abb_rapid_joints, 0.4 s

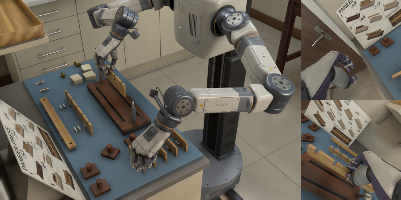R joints 74 24 -68 119 45 -107 79, 496 -31 999, 0 0 -100, 100 -1 0, 2, tips 15 37 124, 24 55 126, 6 55 125, -10 42 56, -22 42 51. L joints 61 68 -51 89 69 -66 17, 610 455 974, 0 0 -100, -100 0 0, 20, tips 15 -29 124, 24 -64 125, 6 -64 125, -9 -40 66, -21 -39 60. Torso joints 665. Base. Camera 951 1096 1758, -39 -69 -60, -86 52 -3
T_ROB_R: MoveAbsJ [74.2,24.1,-68.3,119.3,45.1,-106.9,79.3], vmax, fine, tool0;
T_ROB_R: g_MoveTo 2.3;
T_ROB_R: Set_thumb [15.0,37.4,123.5];
T_ROB_R: Set_index [24.0,54.6,125.5];
T_ROB_R: Set_middle [5.9,54.8,125.1];
T_ROB_R: Set_ring [-10.1,41.7,56.4];
T_ROB_R: Set_little [-21.9,41.6,51.3];
T_ROB_L: MoveAbsJ [60.9,68.4,-50.8,88.7,69.1,-65.9,16.8], vmax, fine, tool0;
T_ROB_L: g_MoveTo 20.1;
T_ROB_L: Set_thumb [15.1,-28.8,124.4];
T_ROB_L: Set_index [23.8,-63.8,125.1];
T_ROB_L: Set_middle [5.8,-63.8,125.4];
T_ROB_L: Set_ring [-9.5,-40.1,66.3];
T_ROB_L: Set_little [-20.8,-39.0,59.8];
Set_torso [665.3];
Set_base [0.0,0.0,0.0];

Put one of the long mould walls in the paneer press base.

T_ROB_R: MoveAbsJ [77.6,25.8,-86.3,127.0,43.0,-101.0,96.1], vmax, fine, tool0;
T_ROB_R: g_MoveTo 0.0;
T_ROB_R: Set_thumb [16.0,47.0,120.1];
T_ROB_R: Set_index [22.4,49.5,123.4];
T_ROB_R: Set_middle [6.3,50.5,122.9];
T_ROB_R: Set_ring [-10.1,42.2,55.9];
T_ROB_R: Set_little [-21.6,41.9,50.8];
T_ROB_L: MoveAbsJ [60.9,68.4,-50.8,88.7,69.0,-65.9,16.8], vmax, fine, tool0;
T_ROB_L: g_MoveTo 20.3;
T_ROB_L: Set_thumb [15.1,-28.3,124.5];
T_ROB_L: Set_index [23.8,-64.4,125.2];
T_ROB_L: Set_middle [5.8,-64.0,125.5];
T_ROB_L: Set_ring [-9.5,-40.0,66.2];
T_ROB_L: Set_little [-20.4,-39.0,59.8];
